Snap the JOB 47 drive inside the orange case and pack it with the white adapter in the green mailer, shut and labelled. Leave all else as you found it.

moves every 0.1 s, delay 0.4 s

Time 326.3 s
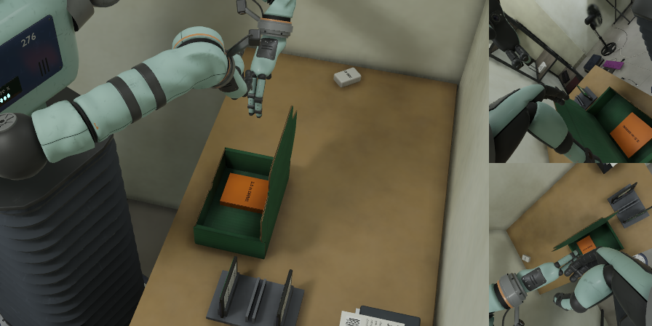C549 R498700487519525595521594472029t512518604i517561605m503560605e420675418 L508730500503600497528502596081t513514601i518407602m504406603e489700590

B499514495
L495497496501500500500
hold
hold
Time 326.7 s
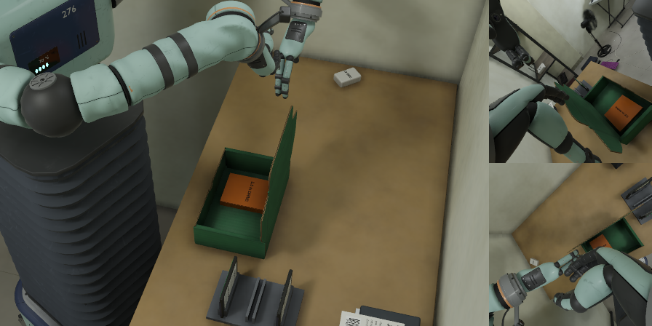C549 R508700498523525594519594470029t512518604i517561605m503560605e424675429 L518730510502600496532503595081t513514601i518407602m504406603e501700598

hold
hold
hold
hold
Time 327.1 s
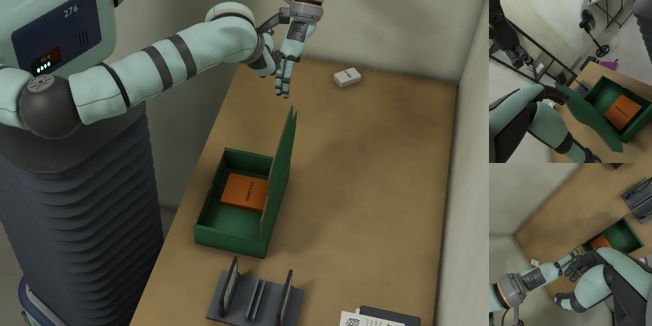C549 R507700496524524594520594471029t512518604i517561605m503560605e425675431 L517730509502600498533501594081t513514601i518407602m504406603e504700599

hold
L502498505501505500500t500499501m500501501
L509499514502510501500t500494503i499505503m500507502
L518500523504516502500t500488503i499510504m500512502
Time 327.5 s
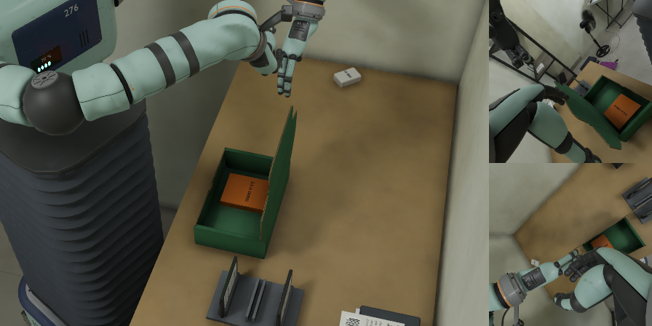C549 R509700498523525594519594470029t512518604i517561605m503560605e426675432 L519730511502600497533502595081t513514601i518407602m504406603e504700600

L525504528505521502500t500487502i500512503m500512501
R499499501 L528517520506523500500i500511501m500510500
L529529510506523498500t500495500i500506500
L529535504506523497500t500494500i500504500m500506500
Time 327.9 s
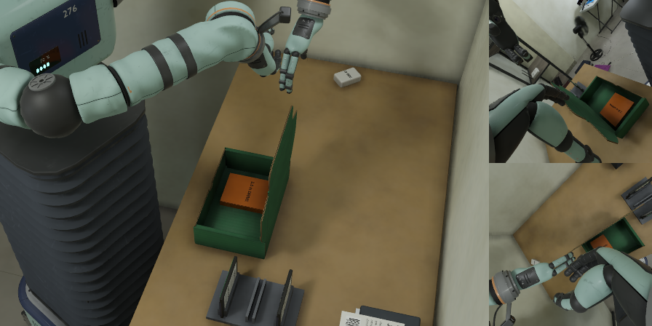C549 R508700497523525594519594471029t512518604i517561605m503560605e426675431 L523730516500600500546500589081t513510603i518410604m504412605e504700599

L528538503507523496500t500498500i500501500m500501500
L527539506507523496500t500494500i500505500m500502500
L526538509508524496500t499500500i500501500
L525538513509525496500t500495500i500503500m500503500
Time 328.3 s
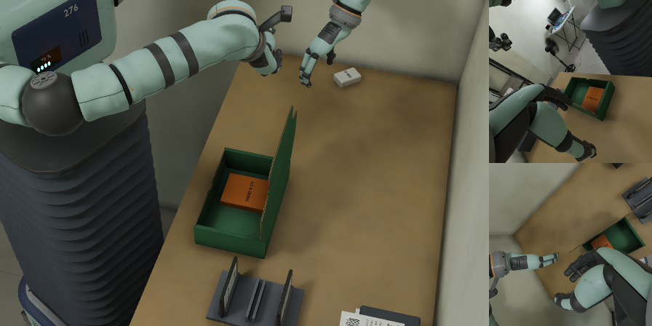C549 R509700498523525594519594470029t512518604i517561605m503560605e426675431 L535740523501600507571495570066t513500604i518421605m504421605e508704592

L523537517510526497500t500501500i500501500m500502500
L520535520510526498500t500501500
L518532523511526498500t500501500
L514528527512527499500
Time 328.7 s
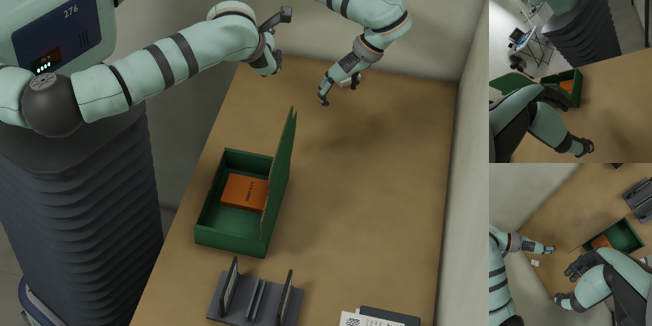C549 R508700497523525594519594471029t512518604i517561605m503560605e426675431 L550760527510598516592485535059t513496604i518424605m504424605e513713572

L511524530512527500500
L508520533512526501500
L505517535512525503500e495511500
L503513538512525504500e496510512
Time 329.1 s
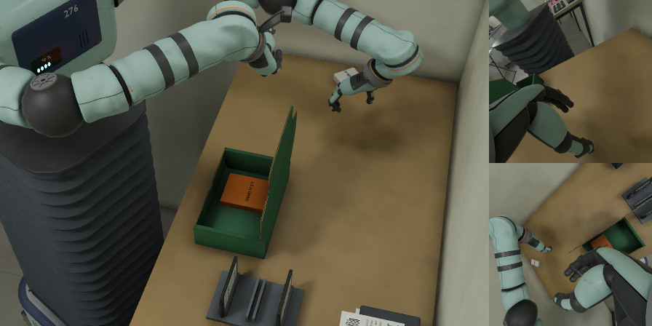C549 R508700497523525594519594471029t512518604i517561605m503560605e426675431 L558774536518596524598482499058t513496604i518425605m504425605e512717561

L501508540512526505500e495510523
L498503542511525507500e495504531
L495497543510524508500e496498537
L493492543510524510500e497490539
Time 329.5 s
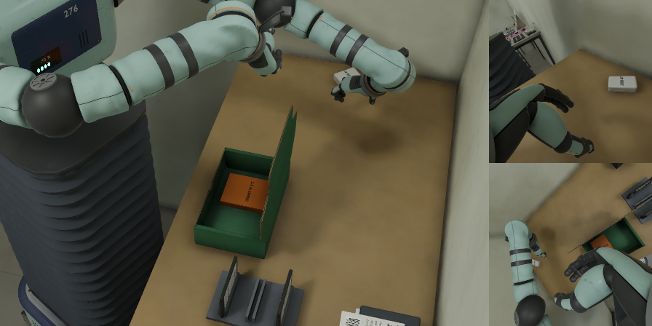C549 R508700497523525594519594471029t512518604i517561605m503560605e426675431 L562783551524592531591490459058t513496604i518425605m504425605e511723558

L492491542509523511500e495488538
L493495538507519511500
L495501532505515509500
L497508520502508505500
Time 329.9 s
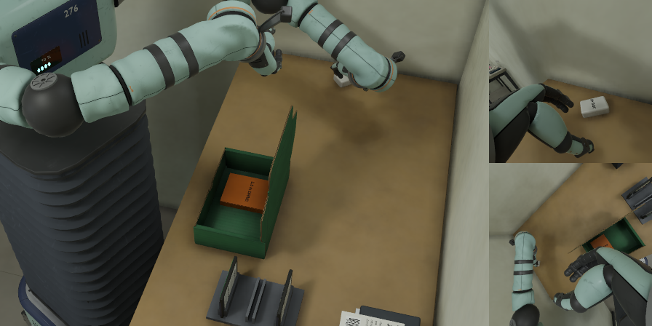C549 R508700497523525594519594471029t512518604i517561605m503560605e426675431 L562784573527589536565511424058t513496604i518425605m504425605e508723577

L498511509
L499507503
hold
hold
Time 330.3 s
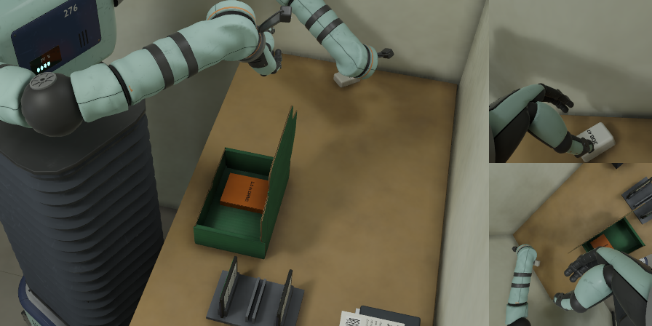C549 R508700497523525594519594471029t512518604i517561605m503560605e426675431 L560785586524590537544524414058t513496604i518425605m504425605e506721587

hold
hold
hold
L499505498498500499500
L499513497496501498500
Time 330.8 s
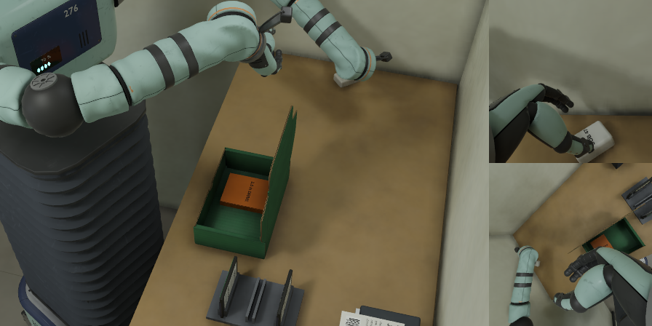C549 R509700497523525594519594471029t512518604i517561605m503560605e426675431 L560788587523590537544525413058t513496604i518425605m504425605e505723587

L500517498495501497500
L500518499495500497500
L500514501497500498500
L501510502
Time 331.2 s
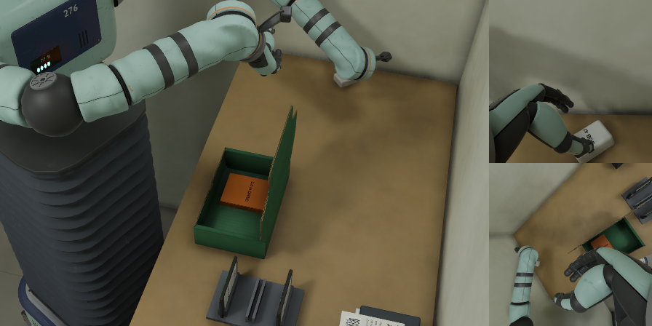C549 R508700497523525594519594471029t512518604i517561605m503560605e426675431 L560790587524590535544522413058t513496604i518425605m504425605e504725587

L500504502
hold
Lt500495500i500505500m500505500
L499499500
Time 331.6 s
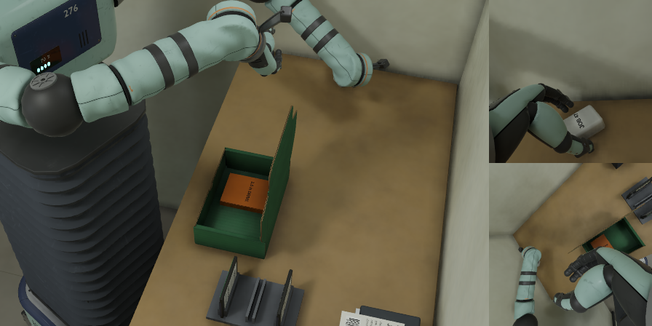C549 R508700497523525594519594471029t512518604i517561605m503560605e426675431 L561798587527591530544516412058t513496604i518425605m504425605e503729585

Li500505500m500505500
Lt499495500i500505500m500505500
L498498500500500500500t499495500i500505500m500505500
Lt499495500i500505500
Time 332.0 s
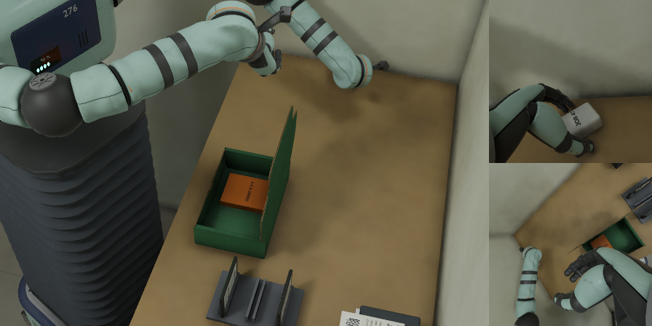C549 R508700497523525594519594471029t512518604i517561605m503560605e426675431 L561799587527591530544516411054t514495604i518428605m504427605e503729585

Lt499496500i500505500m500505500
Lt499496500i500505500m500504500
Lt499496500i500505500m500504500
Lt500501500i500499500m500504500
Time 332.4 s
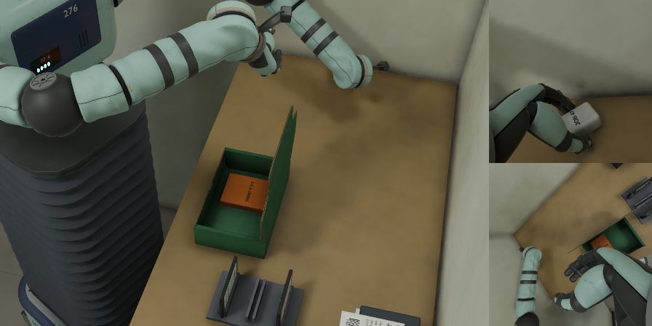C549 R508700497523525594519594471029t512518604i517561605m503560605e426675431 L561799587527592530544516411043t513489604i518434605m504433605e503729585

Lt500496500i500503500m500501500
Lt501488498i500507498m500502499
Lt501480496i500512497m500504498
Lt501480496i500512497m500505498
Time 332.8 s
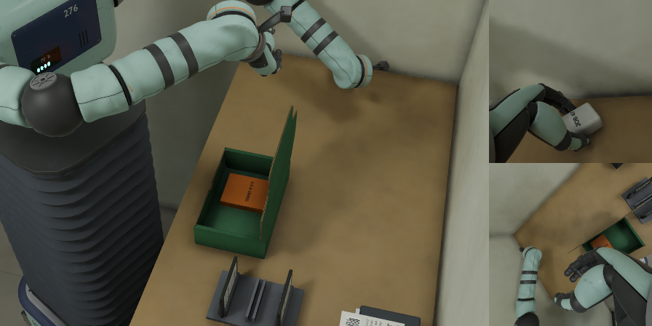C549 R508700497523525594519594471029t512518604i517561605m503560605e426675431 L561799587527592530544516411038t513488605i518437606m504437605e503729585

Lt501480496i500513498m500507499
hold
Li499513497
hold
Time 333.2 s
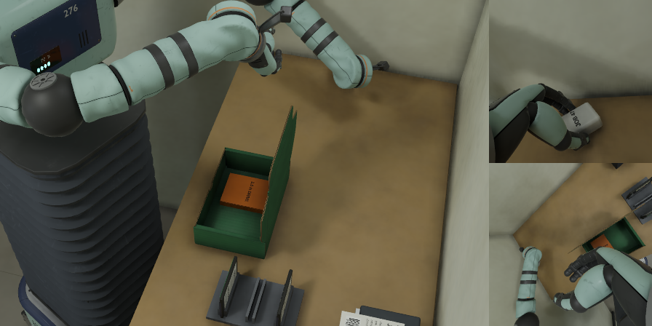C549 R508700497523525594519594471029t512518604i517561605m503560605e426675431 L561799587527592530544516411036t513486604i518438605m504438605e503729585

hold
L498489500
L499479499
L500468493500503500500
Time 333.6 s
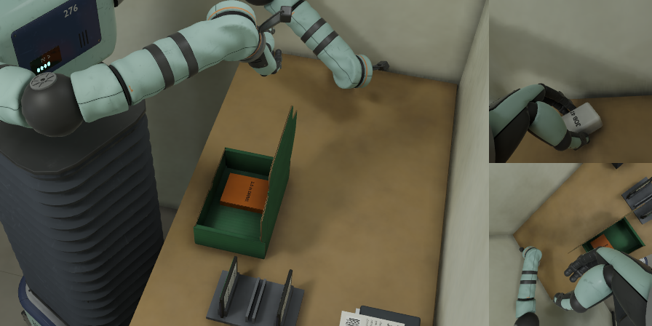C549 R508700497523525594519594471029t512518604i517561605m503560605e426675431 L561799587527592530544516411035t513486604i518438605m504438605e503729585

L500461486500508500500
L502462476500513500500
L503467468500516500500
L503476473500514500500
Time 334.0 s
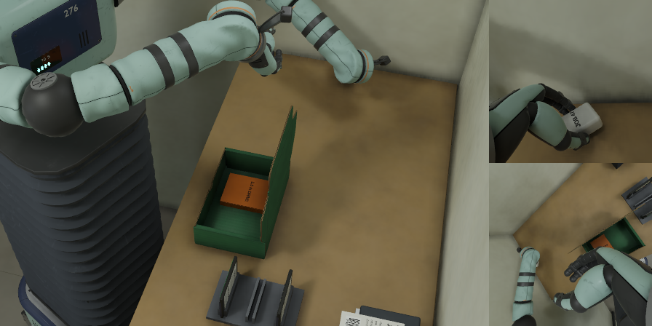C549 R509700497523525594519594471029t512518604i517561605m503560605e426675431 L562791586528592529542516411035t513486604i517438605m504438605e504724589

L502485482500510500500
L500492491
hold
hold
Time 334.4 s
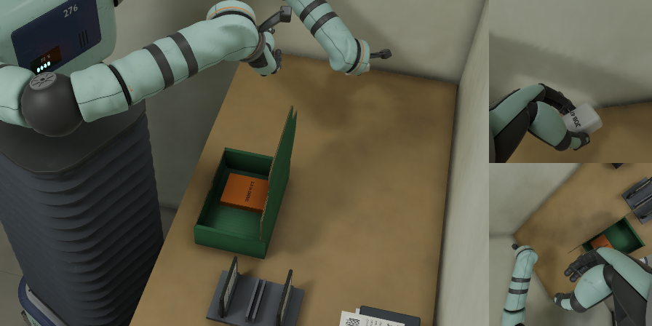C549 R508700497523525594519594471029t512518604i517561605m503560605e426675431 L563778574533592522522516404035t513486604i517438605m504438605e505717591

hold
B500499501
B504492507
B511479517
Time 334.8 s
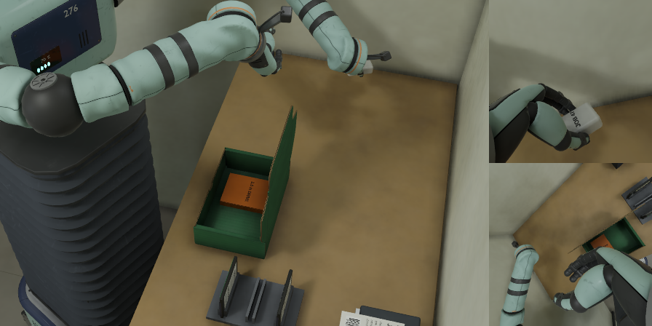C549 R508700497523525594519594471029t512518604i517561605m503560605e426675431 L564776572534592521518516403035t513486604i517438605m504438605e506717591

B518466528
B522458535
B523456536
B521460532
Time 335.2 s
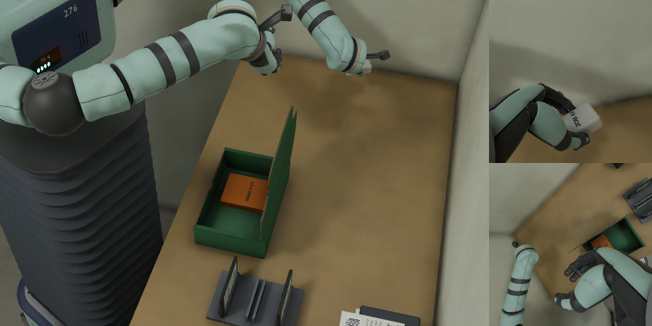C549 R508700498521526594520593470029t512518604i517561605m503560605e427675427 L562777573533592521521515403035t513486604i517438605m504438605e503717588

B515471523
B507485512
hold
hold
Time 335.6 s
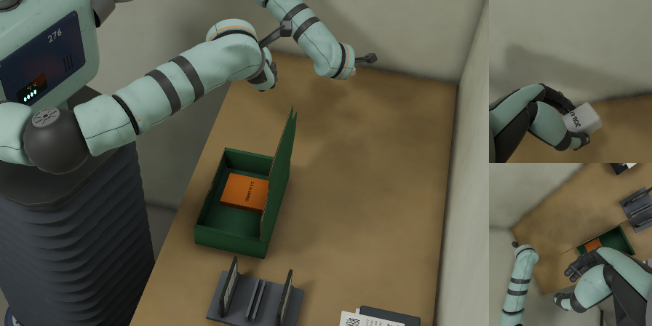C549 R505700486512524596523594474029t512518604i517561605m503560605e430675414 L551775567532591526530516406035t513486604i517438605m504438605e494717581

hold
hold
hold
hold
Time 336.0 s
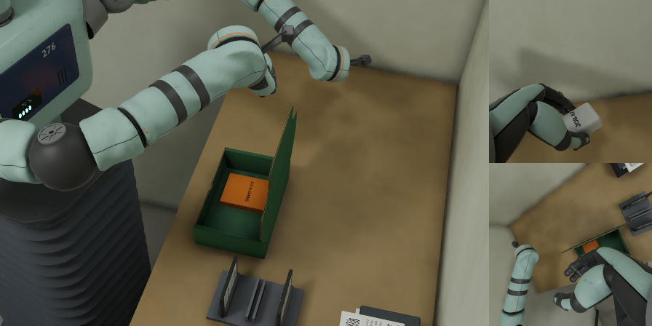C549 R505700487509525596524593473029t512518604i517561605m503560605e433675409 L548776568531592526533515407035t513486604i517438605m504438605e488717578

hold
hold
hold
L490497499500503499500
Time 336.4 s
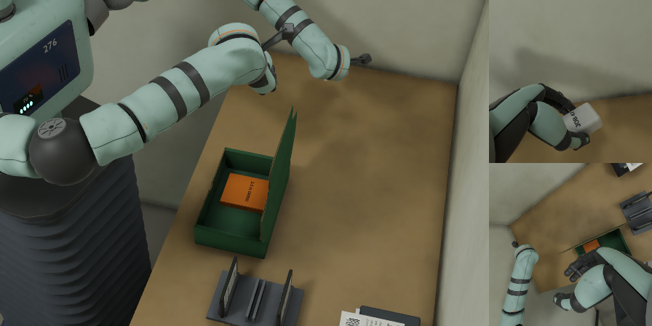C549 R505700485509524597523594474029t512518604i517561605m503560605e433675408 L549776567531591526533516407035t513486604i517438605m504438605e488717577

L479494494500507497500
L467492488500513496500
L458492482500518495500
L455494476501521495500
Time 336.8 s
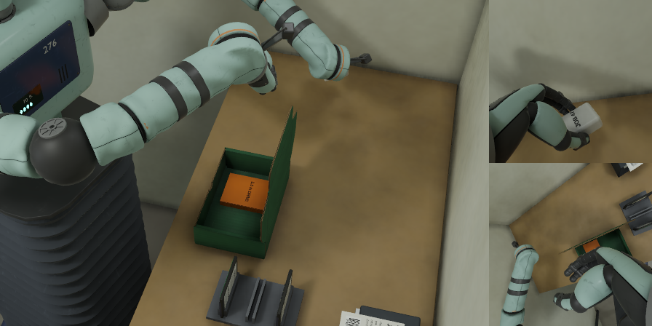C549 R505700486509525596523594474029t512518604i517561605m503560605e433675408 L547776568532591525531515406035t513486604i517438605m504438605e488716579

L457495470502523496500
L462497463502524497500
L467499458502525497500
L471500455503525497500
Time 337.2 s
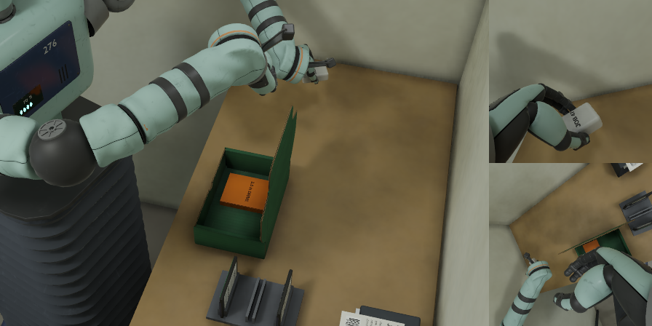C549 R505700486509525597524594474029t512518604i517561605m503560605e433675408 L534774561543589518512514402035t513486604i517438605m504438605e483711587

L475500453503525498500e502527487
L478500452503525499500
L479501452503525500500
L481501451503525500500
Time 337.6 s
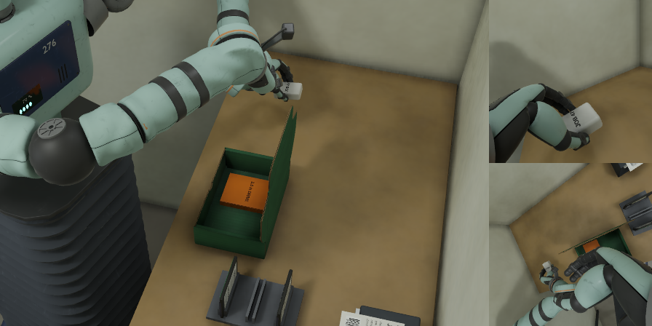C549 R505700486509525596523594474029t512518604i517561605m503560605e433675408 L518773545551586503475518405035t513486604i517438605m504438605e482713588

L483501450503526500500
L484502449503527501500
L485502450503527502500
L485501451503528503500
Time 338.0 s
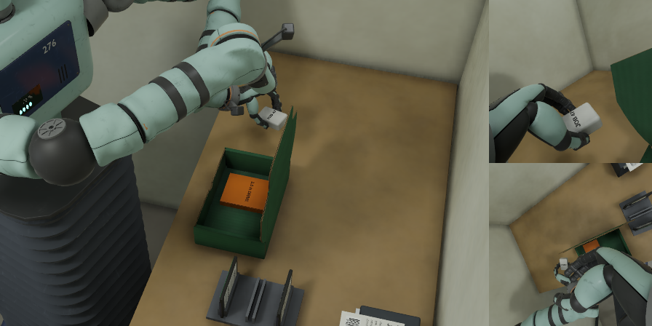C549 R505700486509525596524594474029t512518604i517561605m503560605e433675408 L509774523551585488442523422035t513486604i517438605m504438605e483724581

L485500451503529503500e526474464
L485500453503530504500e528462459
L485500456503530505500e525455457
L484500459502529505500e523444450
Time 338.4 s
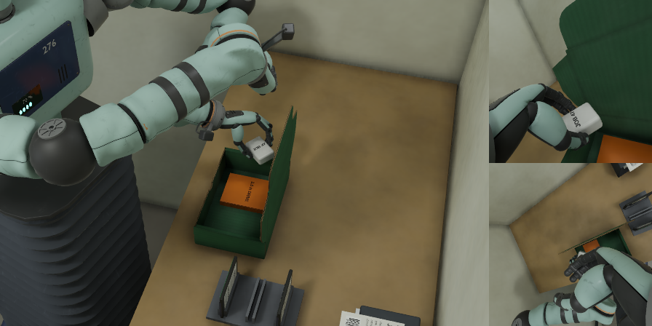C549 R505700486509525596523594474029t512518604i517561605m503560605e433675408 L503776501541587473416525452035t513486604i517439605m504438605e489727569

L485499464501528505500e516437443
L489497473501522505500e507445453
L492497483502515504500e500463467
L495497492501508502500e499480483
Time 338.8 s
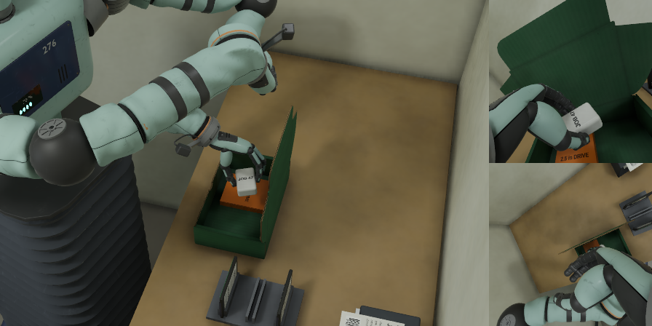C549 R505700486509525596523594474029t512518604i517561605m503560605e433675408 L495777478519590462402521500035t513486604i517439605m504438605e503707545

hold
L499498500
hold
hold
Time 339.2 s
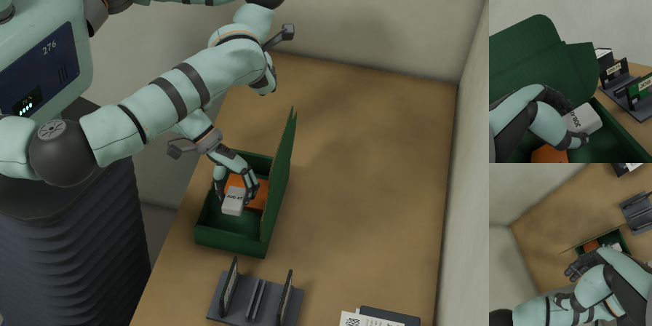C549 R505700486509525596524594474029t512518604i517561605m503560605e433675408 L491777469505591460404516525035t513486604i517439605m504438605e504691530

hold
hold
L498499499
hold
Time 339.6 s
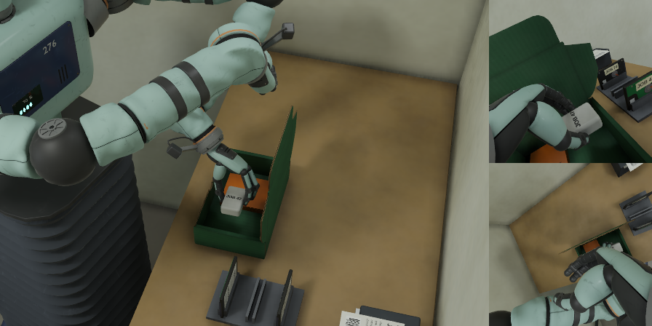C549 R505700486509525596523594474029t512518604i517561605m503560605e433675408 L491777469504591460404515525035t513486604i517439605m504438605e504690530

hold
hold
L499505500501500500500
L500513500502500501500
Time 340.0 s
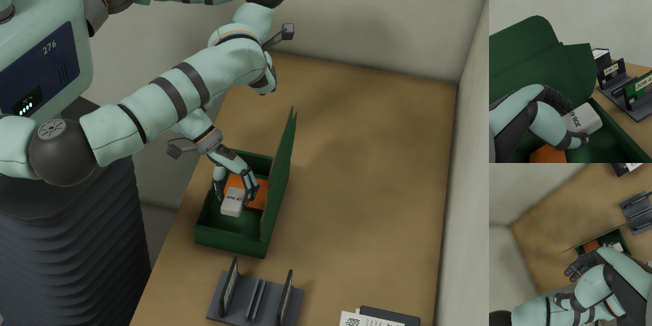C549 R505700486509525596524594474029t512518604i517561605m503560605e433675408 L491777469504591460404515525035t513486604i517439605m504438605e504691529

L500523500t503480496i500512498m500507498
L500529500501499500500
L499529500
L499525501500500500500
L498517501
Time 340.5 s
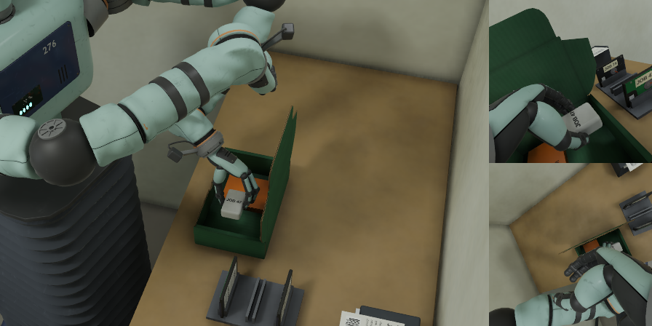C549 R505700486509525596524594474029t512518604i517561605m503560605e433675408 L491782469503592461404514525035t513486604i517439605m504438605e504695528

L498511500
L499508500
L499506500t500485497i500509498m500505498
L499503499t500495499i500503499m500502499
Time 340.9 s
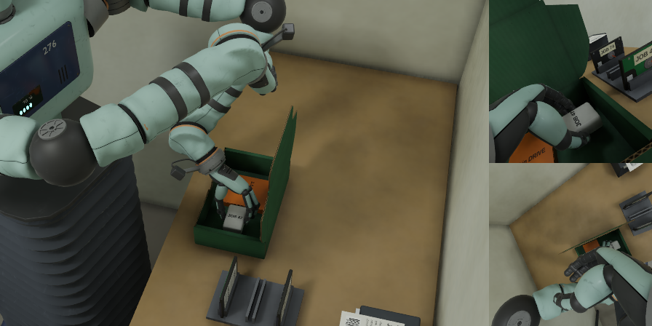C549 R505700486509525596523594474029t512518604i517561605m503560605e433675408 L491794469504592462404514524035t514486605i518438606m504438605e503704525

Lt500501500i500499500m500499500
Lt500501500i500498500m500498500
Lt500501500i500498500m500498500
Lt500502500i500498500m500497500
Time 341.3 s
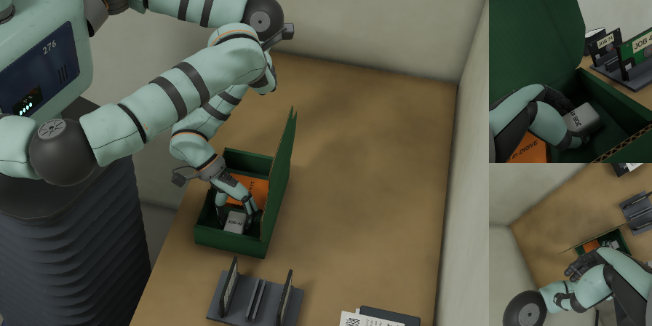C549 R505700486509525596524594474029t512518604i517561605m503560605e433675408 L491798469504592462404514524035t514486605i518438605m504439605e502707524

Lt500506500i500494500m500494500
Lt499509500i500492500m500492500
Lt498510500
Lt498509500
L498499500t497508500
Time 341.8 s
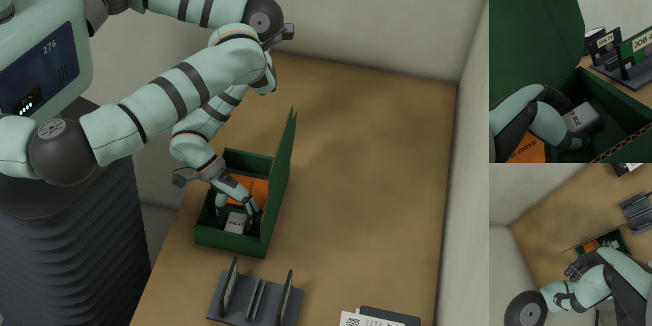C549 R505700486509525596523594474029t512518604i517561605m503560605e433675408 L491798469504592462404514524040t514488604i518435605m504435605e502707524

Lt497507499
hold
hold
hold
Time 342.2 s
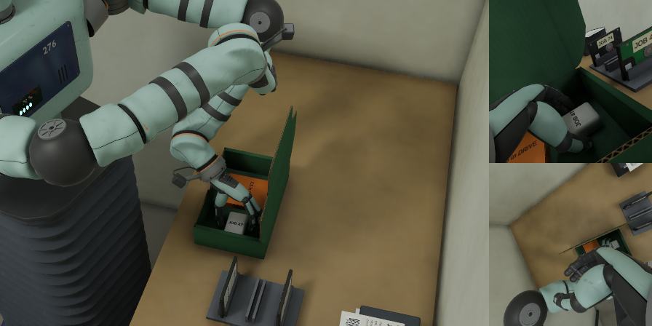C549 R505700486509525596524594474029t512518604i517561605m503560605e433675408 L491798469503592462404514524054t514494605i518428605m504428605e502707524

Lt497503500
L498497500
L498490500t497502500
L499481501500498500500t499498500
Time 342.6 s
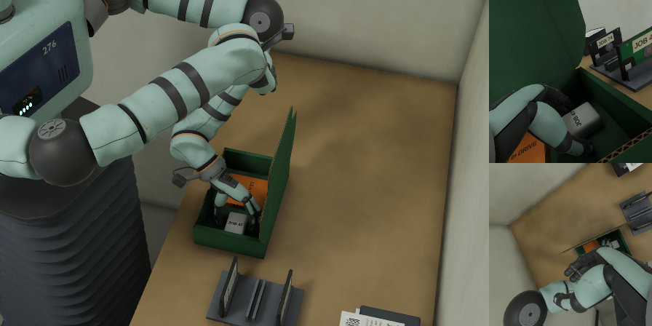C549 R505700486509525596524594474029t512518604i517561605m503560605e433675408 L491798469503592462404514524056t513497604i518428605m504428605e502707524

L498472504500492500500t501495500
L496464507500486500500t502495500
L494459510500481500500
L494458511500479499500
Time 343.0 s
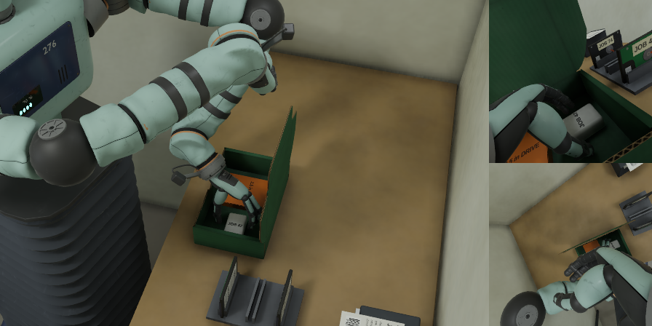C549 R505700486509525596523594474029t512518604i517561605m503560605e433675408 L491794469504592462404513523058t511498604i518428605m504428605e503704525

L496467509500483499500
L497479505501489500500
L498489502501494500500
hold
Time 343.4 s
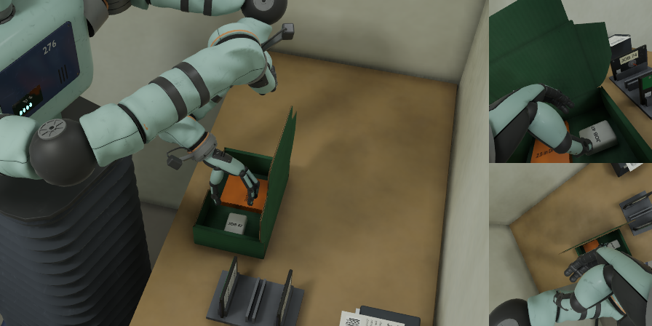C549 R505700486509525596524594474029t512518604i517561605m503560605e433675408 L490777474514592464401513497053t512494604i518428605m504428605e504698529

hold
hold
Li500499500
Lt500504501i500495501m500496501
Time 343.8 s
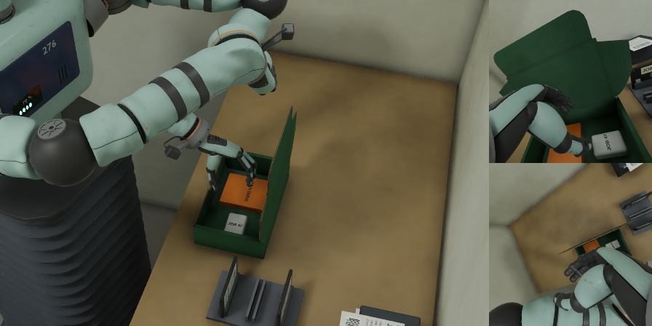C549 R505700486509525596523594474029t512518604i517561605m503560605e433675408 L490772475517592466402513487053t512494604i518428605m504428605e504696528

Lt500510500i500489500m500491501
Lt500515499i500486499m500486500
Lt500513498i500489498m500486499
hold
Lm500495500
Li500499500
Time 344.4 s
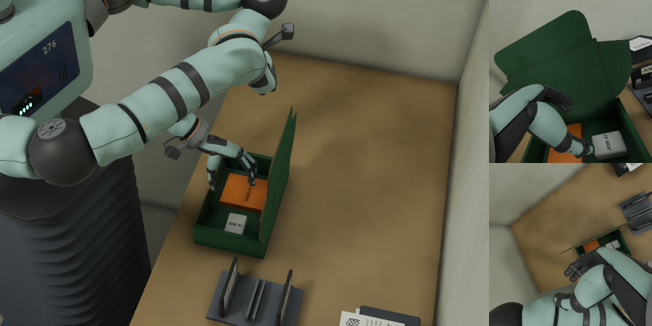C549 R505700486509525596524594474029t512518604i517561605m503560605e433675408 L490772475517592466402513487071t512502605i518417606m504420606e504696528

hold
hold
hold
hold
hold
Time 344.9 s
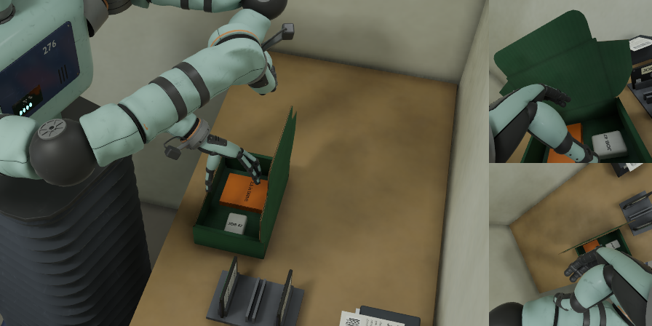C549 R505700486509525596524594474029t512518604i517561605m503560605e433675408 L490772475517592466402513487081t512510603i518411604m504410605e504696528

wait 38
R502503494500503503500t500502500i500498500m500498500 L494498500498494502500t500493502i500502501m500502500
R506509487499507507500t501503500m500499500 L490498500497487505500t500486502i500508501m500508500
R507515479499513512500t502515497i500490498m500495499 L487498499496481508500t500483501i500512501m500512500
R506519473499518516500t500502500i500497500m500497500 L485497498495477509500i500512500m500512500
R502521473498520518500t501511497i500492498m500496499 L485496499495475510500t500490500i500510500m500512500
R498521474497521519500t499495502i500502501m500500501 L486496502495474511500t500489500i500511500m500512500
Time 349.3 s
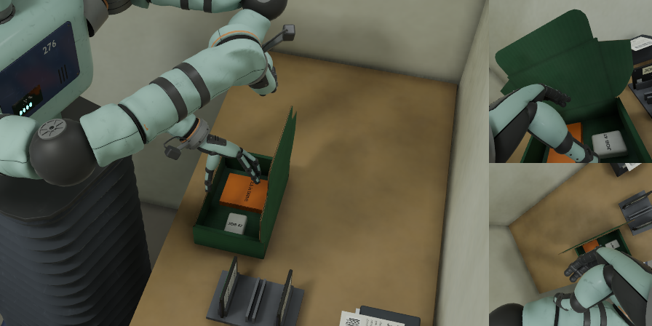C549 R506701484511525596519594473028t512519604i517560605m503560605e434675409 L488772476517592465403511480081t512508604i518412605m504411605e504697526

R494520477497521518500 L488495504495475511500t500485500i500512500m500512500
R492520480498521518500 L490494505495475510500i500511500m500512500
R491519481498522518500 L492494506496474510500t500496500i500511500m500512500
R490519481498522519500t500499500 L494494507495474511500t500497500i500506500m500505500e502497512
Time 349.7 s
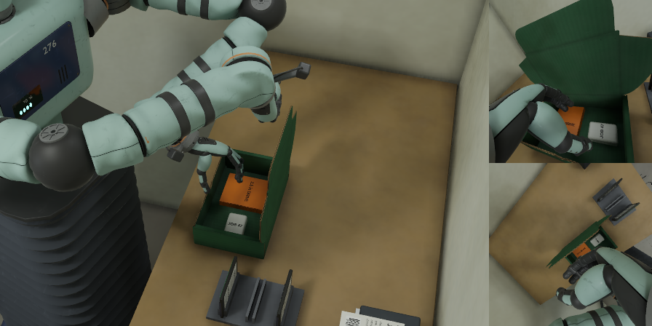C549 R509711473530532590487595470014t513528603i517553604m503556604e433676406 L483771475516592464415494447053t512491604i518427606m504426605e502696520

R490519483498521519500 L497493508495475511500t500501500i500502500m500502500
R491519484498521518500 L499493510495475510500t501495499i500503499m500501499
R491519485498522518500 L501492512495475510500t500499500i500502500m500503500
R492519485498522518500 L502491513495474511500t501495499i500505499m500503499
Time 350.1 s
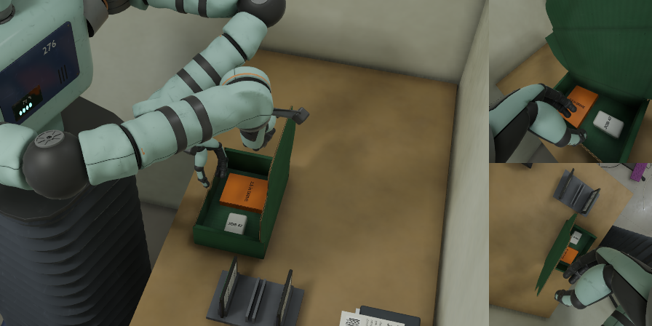C549 R507721463547546576453585478021t512522605i517556605m503557605e431676403 L479769478516592464445478420027t512480605i518440606m504440606e503693521

R494518486498522518500 L505491513495474510500t501489497i499509498m500504499
R495519487498522518500 L507491514496475510500t500501500i500499500m500501500
R496519487498521518500 L510490517496475510500m500499501
R498519487499521517500 L512489518495474510500
